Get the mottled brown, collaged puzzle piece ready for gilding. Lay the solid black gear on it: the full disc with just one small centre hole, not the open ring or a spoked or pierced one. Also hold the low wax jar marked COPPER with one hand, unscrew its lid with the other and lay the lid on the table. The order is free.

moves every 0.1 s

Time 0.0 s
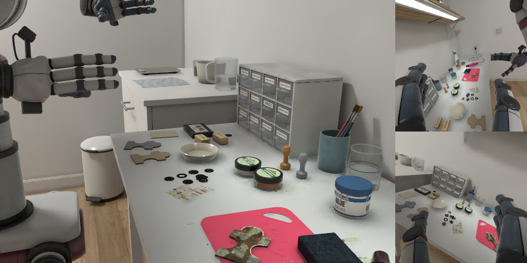C517 R451529427583513555555459427126t500425645i523574647m500574647r477574647e428448378 L452494516559507420422529445126t500576645i523426647m500426647r477426647e393421595

hold
Ri500503499r500503499
Ri500511495r500511495
Ri500517491r500517491
Ri500521487r500521487
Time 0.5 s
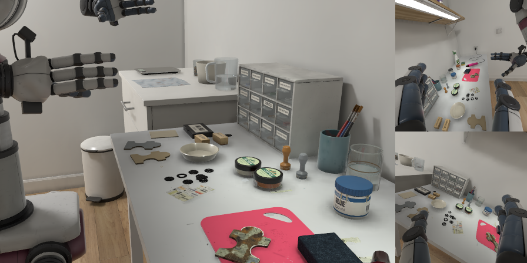C517 R451529427583512555555459427126t500425645i523586641m500574647r477586641e428448378 L452494516559507420422529445126t500576645i523426647m500426647r477426647e393421595

Ri500517489r500517489
Ri500511492r500511492
Ri500507494r500507494
hold
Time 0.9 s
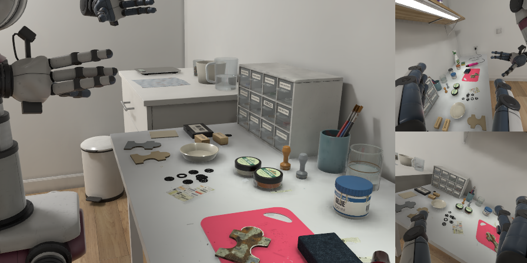C517 R451529427583512555555459427126t500424645i523600631m500574647r477600631e428448378 L452494516559507420422529445126t500576645i523426647m500426647r477426647e393421595

hold
R501501500499500500500
R503502502497498499500
R508505504492495497500
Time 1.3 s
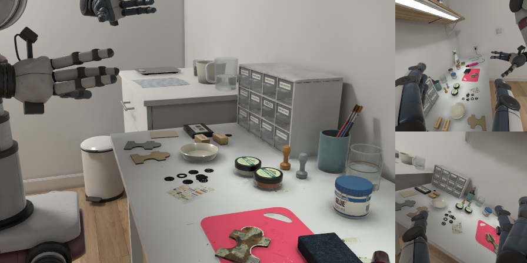C517 R451529427582513556555458428126t500424645i523602629m500574647r477602629e428448378 L452494516559507420422529445126t500576645i523426647m500426647r477426647e393421595

R514510506486492495500
R521513509481490494500
R528515511476487492500e508488514
R535516513472484489500e509486516
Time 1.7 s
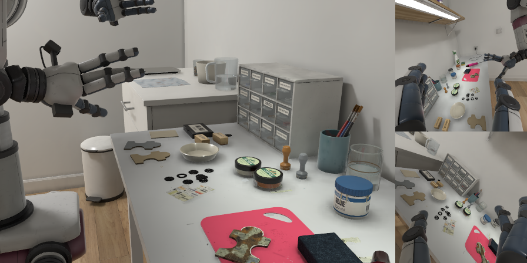C517 R462536432573524564560432457126t500424645i523602629m500574647r477602629e432445383 L452494516559507420422529445126t500576645i523426647m500426647r477426647e393421595

R542515515468482486500e511485520
R550513518464481484500e512483525
R556509522462480483500e513481530
R560504527462480482500e512481530
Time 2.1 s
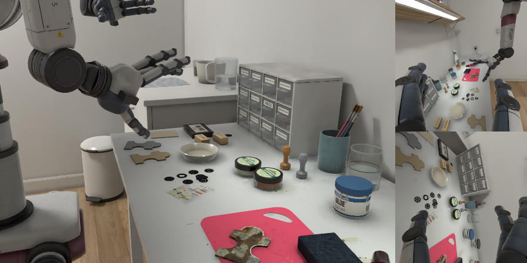C517 R484541440562542566544412515126t500424645i523602629m500574647r477602629e437439392 L452494516559507420422529445126t500576645i523426647m500426647r477426647e393422595

R559499531463480484500e510483529
R553496533466482487500e509485528
R547494534469484491500e507487525
R541491534471486494500e506491522
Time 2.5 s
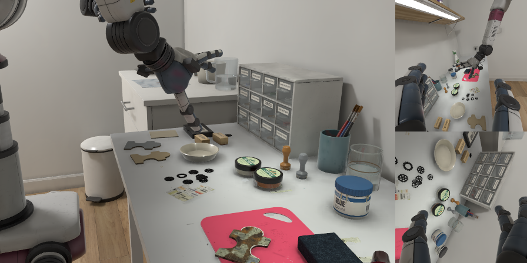C517 R506540454554563556519426565126t500424645i523602629m500574647r477602629e441433403 L452494516559507420422529445126t500576645i523426647m500426647r477426647e393421595

R536486534473487495500e505492521
R530480535475488496500e505492521
R525475535476488497500
R519471534478489498500
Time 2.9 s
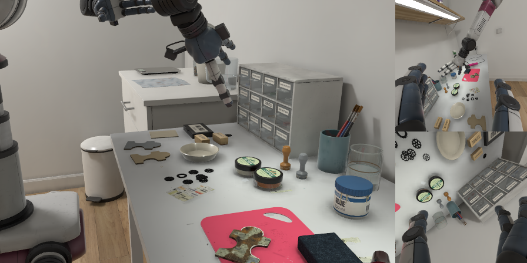C517 R518532468548578539502454589126t500424645i523602629m500574647r477602629e443431412 L452494516559507420422529445126t500576645i523426647m500426647r477426647e393421595

R514469533480490499500
R508467532482490500500
R502467529484491501500
R498468526486492502500e501494517
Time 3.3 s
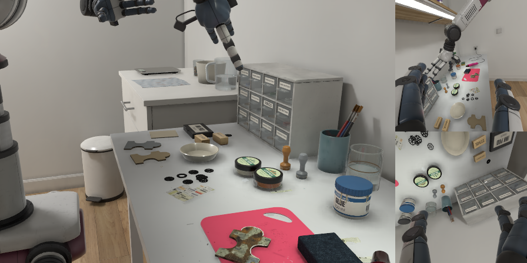C517 R521518481543587524489479597126t500424645i523602629m500574647r477602629e445428420 L452494516559507420422529445126t500576645i523426647m500426647r477426647e393421595

R495471523488493502500e502498513
R493474519490493503500e501498510
R492476516492494503500e500498509
R492480513493495502500e500498508
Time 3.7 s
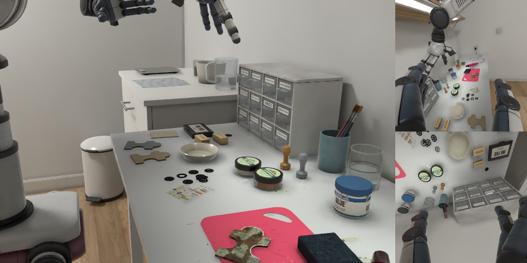C517 R518507489537591515480492598126t500424645i523602629m500574647r477602629e445427425 L452494516559507420422529445126t500576645i523426647m500426647r477426647e393421595

R493486509495497502500e501499507
R496491506497498501500e500499504
R498496503
hold
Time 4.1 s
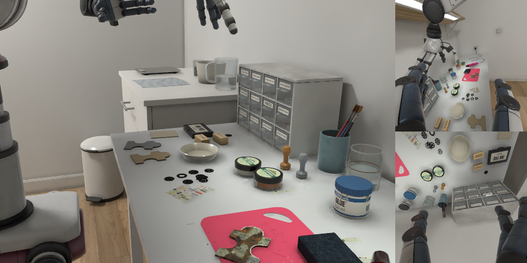C517 R516503491536592513477496597126t500424645i523602629m500574647r477602629e445426427 L452494516559507420422529445126t500576645i523426647m500426647r477426647e393422595

hold
hold
R500502500500500501500 L500501500
R500507500e499500505 L501506500e501508506
R501513500e498501508 L501512500e503517511
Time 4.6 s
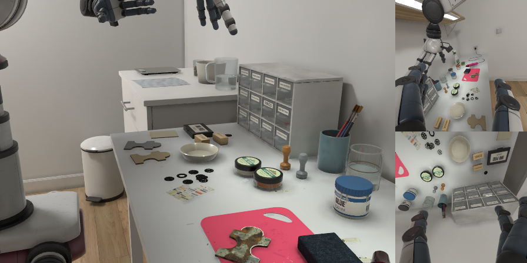C517 R516504491535593513477495597126t500424645i523602629m500574647r477602629e445426428 L452494516559507420422529445126t500576645i523426647m500426647r477426647e393423596

R501519501e499506508 L501518501500500501500e504523514
R501523501e501510508 L501523501e506527514
R501528500499500501500e502513509 L501527501499500501500e510531514
R501530500e504514509 L502529501e512533513
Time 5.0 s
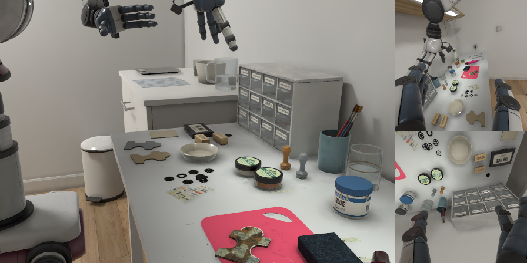C517 R517515491535593512477496597126t500424645i523602629m500574647r477602629e445430431 L452505516559507420421528445126t500576645i523426647m500426647r477426647e396435602

R501527500500500501500e504514506 L501526501e511530513
R501523500e504514503 L501522500500500500500e509526512
R500523500e505514504 L501523499500500501500e511527511
R500524500e505514504 L502525500e513528511
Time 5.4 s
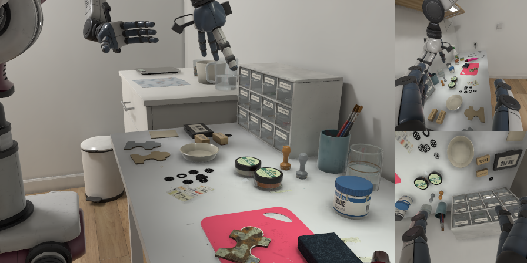C517 R517525491534593512477495597126t500424645i523602629m500574647r477602629e447436433 L453514516559507420421527444126t500576645i523426647m500426647r477426647e402447607

R501523501e505514503 L505532502499500503500e517532511
R500522500499500501500e505514503 L508538503498500506500e522537510
R499523500e509518497 L509543503497500507500e526540509
R498522501500499502500e516527484 L509541503497500507500e525538508
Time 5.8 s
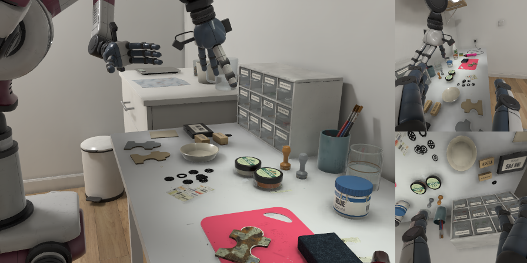C517 R517536491533594512477496597126t500424645i523602629m500574647r477602629e450443434 L456531518559510420420519444126t500576645i523426647m500426647r477426647e411462611

R499520501500499501500e523539470 L508541502498500507500e524538508
R500519499e526546466 L508542502498500507500e524539509
R501519499e525549468 L507544503497500507500e525542509
R501518500500501499500e525551471 L507546503497500508500e525544509
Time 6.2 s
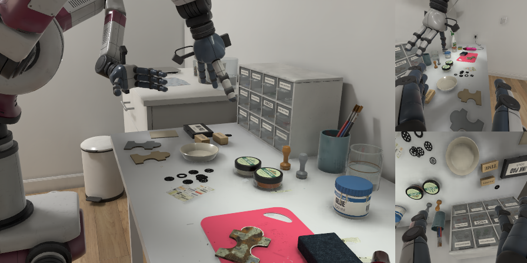C517 R517544491533594512476496597126t500424645i523602629m500574647r477602629e460461421 L459547518558513419418510443126t500576645i523426647m500426647r477426647e421480615

R500517500e523549476 L505543501498500508500e523541508
R500515499500500499500e520546480 L504540501498500507500e521539507
R499513499e517542483 L503537501498500506500e519537507
R499511500501500499500e514536487 L502531501498500506500e516532506
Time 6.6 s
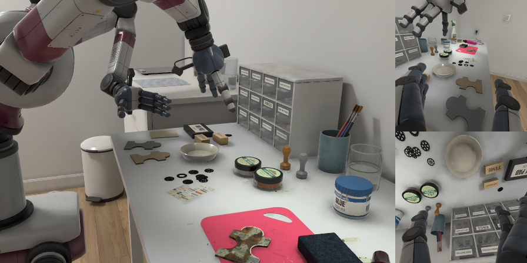C517 R517551491534593512477496597126t500424645i523602629m500574647r477602629e469481411 L461568519556517419418498443126t500576645i523426647m500426647r477426647e431497618

R499506500e510528491 L501520500e512522505
R499499499500500499500e505515495 L500508500e506510503
Le501502501
hold
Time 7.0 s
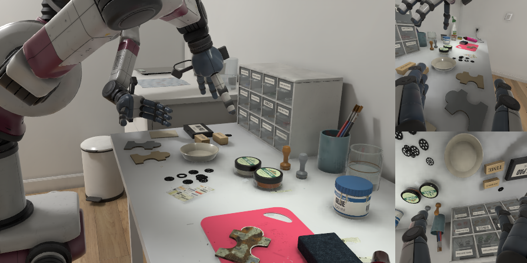C517 R516551491536592513477495597126t500424645i523602629m500574647r477602629e471489408 L461572519555518419418495443126t500576645i523426647m500426647r477426647e433502619

hold
hold
R501502505499500502500t500504500m500496500
R501501510499500502500t500512500m500488500e509505509
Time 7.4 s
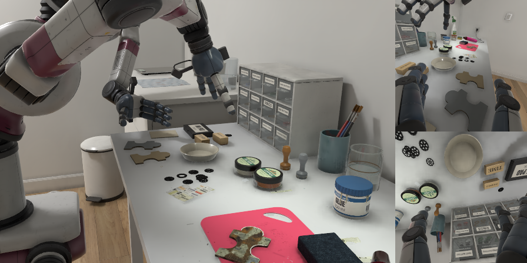C517 R516552491535593513477496597126t500425645i523602629m500574647r477602629e471488409 L461573519555518419418495443126t500576645i523426647m500426647r477426647e433503619

R503504518499499503500t500512500e516511516
R506506525498499504500t500510499m500489499e522515524
R505505529498499504500t500508499m500489499e522514529
R505505530498499504500t500506500m500489500e518510531
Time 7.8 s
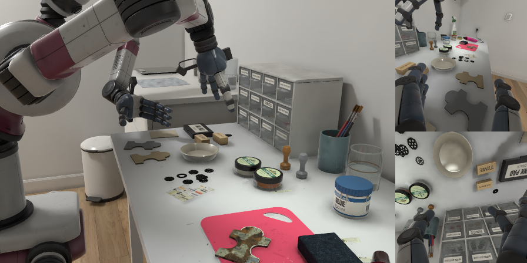C517 R518553501530595510476497597101t500438645i523602629m500557646r477602629e479493419 L461573519555518419418495443126t500576645i523426647m500426647r477426647e434503619

R506505529498499505500t500506500m500488500e514505531
R505503529498499505500t500506500m500487497e511501533
R504505529498499505500t500508500m500488493e510503533
R506507530498498505500t500508500m500494496
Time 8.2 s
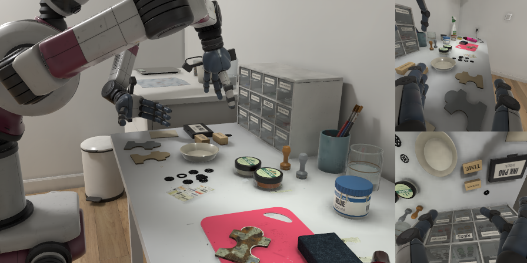C517 R520555513522597507475498597079t500445645i523602629m500541644r477602629e485495433 L461573519555518419418495443126t500576645i523426647m500426647r477426647e434503619

R506505529498498505500t500509500m500497495
R504505528498499505500t500509496
R506509529498499505500t500510493
R506511528499499505500t500504498m500496499
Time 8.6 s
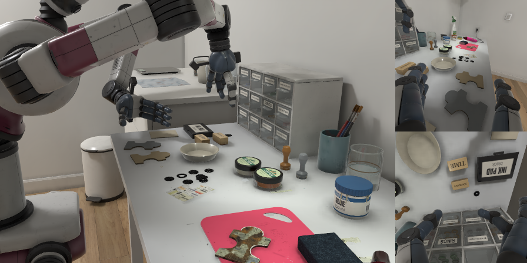C517 R522558524515599505473499596067t500454644i523602629m500538639r477602629e488497449 L461573519555518419418495443126t500576645i523426647m500426647r477426647e434503619

R504513526499499505500t500510502i500498502m500485497r500498502
R504516524498499504500t500503496i500501500m500501500r500501500
R504521521498498504500t500506498i500499501m500496499r500499501
R504523518499498504500t500509496i500495504m500492498r500495504
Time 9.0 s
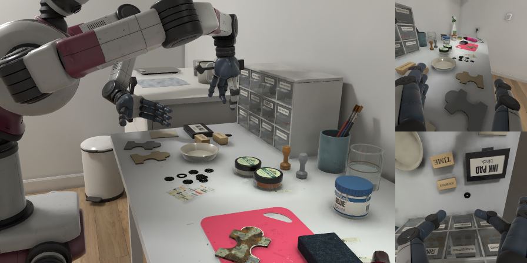C517 R525565536506600502471500596053t500463640i523602629m500533638r477602629e489502462 L461573519555518419418495443126t500576645i523426647m500426647r477426647e434503619

R503525513499499504500t500498497i500501500m500505501r500501500
R502527510499500503500
R502529507499499502500
R501529504499499502500i500501499
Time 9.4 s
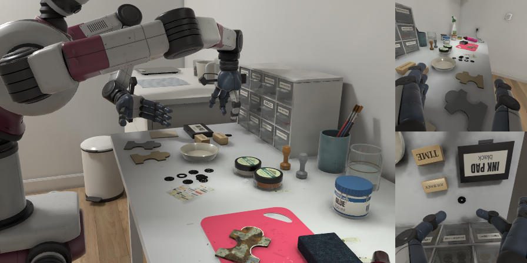C517 R526575540501600500470500595055t500463637i523602630m500535639r477602630e490509470 L461573519555518419418495443126t500576645i523426647m500426647r477426647e434503619

R500525502
R500519501
R500512500
R500508499
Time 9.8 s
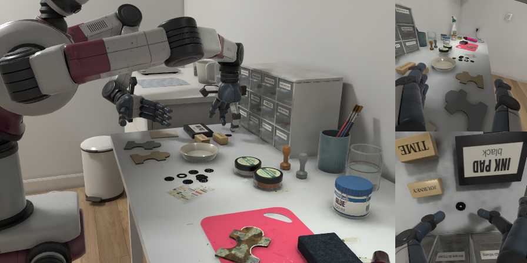C517 R526585541500600499469500595059t500461637i523602629m500538639r477603629e490513472 L461573519555518419418495443126t500576645i523426647m500426647r477426647e434503619

R500504499
hold
hold
R500501500t500502498m500496495
R500503500t500512492m500488492
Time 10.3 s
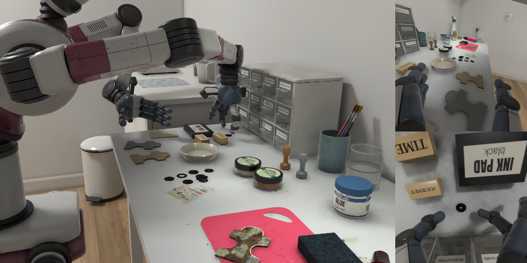C517 R526586541500600500469500595059t500461637i523602629m500538639r477603629e490514472 L461573519555518419418495443126t500576645i523426647m500426647r477426647e434503619

R500505500
R500505501t500504498i500499502m500495500r500498502
R500505501t500495501i500501500m500502498r500500501
R500505500t500502498m500498498
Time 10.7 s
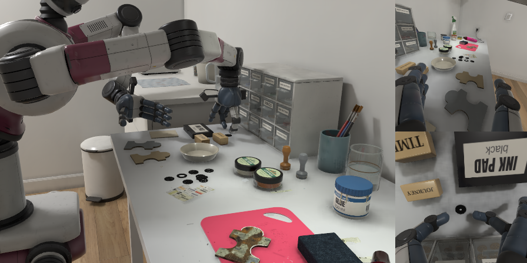C517 R526588541500600499469500595042t500469631i523602629m500528633r477602629e490515472 L461573519555518419418495443126t500576645i523426647m500426647r477426647e434503619

R500505500t500501502i500498502m500487494r500498502
R500505500t500496502i500499500m500497500r500500499e502506499
R500505500t500500499m500501501r500501499
R500506500r500502498
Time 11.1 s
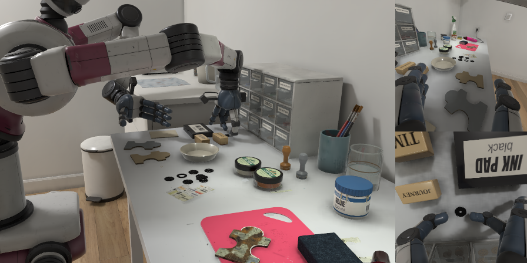C517 R526590541500600500469500595038t500467632i523600632m500523630r477600632e491517472 L461573519555518419418495443126t500576645i523426647m500426647r477426647e434503619

R501505500t500503497
R500506500m500501500
R500506500t500503499i500502498r500504497
R500505500
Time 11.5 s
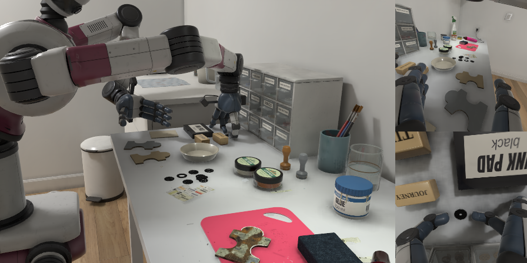C517 R526592541500600500469500595038t500470629i523598633m500525631r477601631e491518472 L461573519555518419418495443126t500576645i523426647m500426647r477426647e434503619

R500500500i500506495r500502498
Ri500507494
Rt500501500
Ri500502498
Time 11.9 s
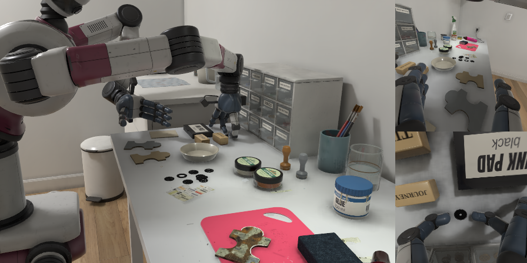C517 R526593541500600500469500595036t500472629i523604628m500525630r477603629e491518472 L461573519555518419418495443126t500576645i523426647m500426647r477426647e434503619

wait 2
Ri500499501
R500501500
R500503500
R500504500
R500505500
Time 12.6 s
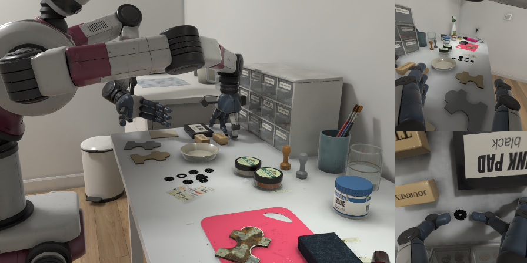C517 R526593541500600500469500595035t500473629i523603629m500525630r477603629e491518472 L461573519555518419418495443126t500576645i523426647m500426647r477426647e434503619

R500506500
Rt500504501m500497501
R500504499m500496501
Rt500504501
R500503500t500503501m500496501
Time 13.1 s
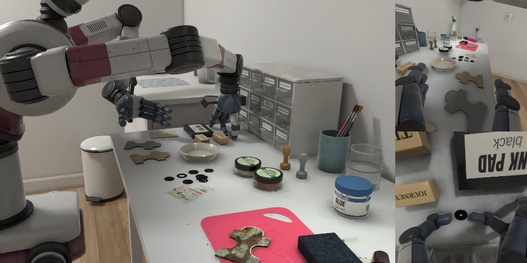C517 R526593541500600499469501595029t500475628i523603629m500522630r477603629e491518472 L461573519555518419418495443126t500576645i523426647m500426647r477426647e434503619

Rt500503501m500496501
Rm500496501
Rt500503501m500496501
R500502500t500503501m500496501
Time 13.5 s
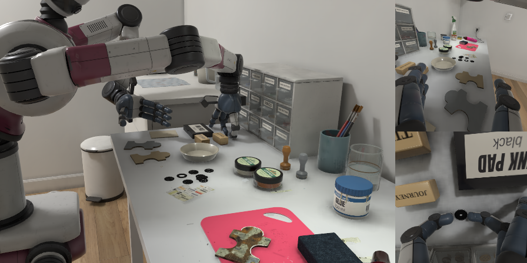C517 R526593541500600499469501595023t500478629i523603629m500518630r477603629e491518472 L461573519555518419418495443126t500576645i523426647m500426647r477426647e434503619

Rt500504500m500496500
R500503500t500504500m500495500
Rt500504500m500495500
Rt500500499m500499500
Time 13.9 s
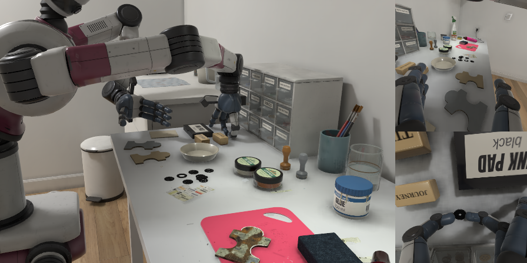C517 R526593541500600499469501595017t500480629i523603629m500515631r477603629e491518472 L461573519555518419418495443126t500576645i523426647m500426647r477426647e434503619

Rt500502498i500497502m500496497r500496504
Ri500494505m500495497r500494505
Rt500503499i500494505r500494505
Ri500494505r500494505
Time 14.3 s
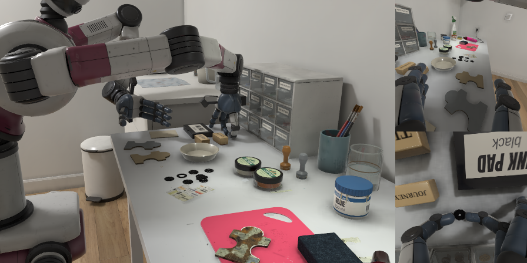C517 R526593541500600500469500595017t500480628i523600631m500514630r477600631e491518472 L461573519555518419418495443126t500576645i523426647m500426647r477426647e434503619

Ri500494505r500494505
R500503500
Ri500494505r500494505
hold
R500500499i500494505r500493505
R500496499i500493505r500493505
